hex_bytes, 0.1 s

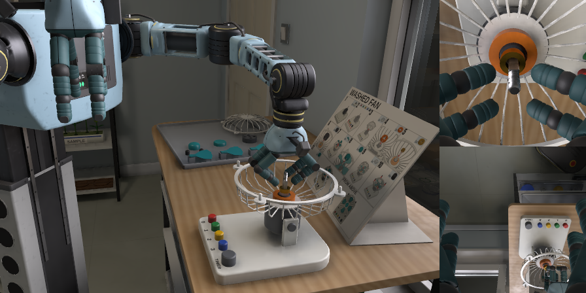R -174 112 485, 0 100 0, -25 0 97, 112, tips 19 -66 131, 19 66 131, -19 66 131, -19 -66 131. L 134 348 722, -2 100 2, -98 -2 -21, 26, tips 19 22 109, 19 -21 109, -19 -20 108, -19 20 109. Base. Camera 483, 0 34 94, 100 -1 0

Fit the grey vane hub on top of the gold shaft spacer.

8008008008008008000008008008008008008008008008008008008007EF803715800800800C3F800800800800800800800800800800800800800800800
